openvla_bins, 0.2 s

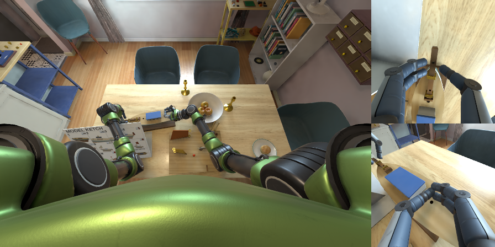R -147 -91 929, -67 -30 68, 64 -70 31, 0, tips 0 -5 145, 12 5 146, -12 5 146. L -455 -29 923, 0 46 89, -20 -87 45, 24, tips 0 21 145, 12 -20 146, -12 -19 146. Base. Head 0 66. Camera 1732, 0 -41 -91

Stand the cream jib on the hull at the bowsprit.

130 125 114 138 130 118 28 128 119 129 128 136 128 128 136 128 126 118 115 130 127 129 47 128 128 128 128 128 128 128 128 128 128 128 128 128 128
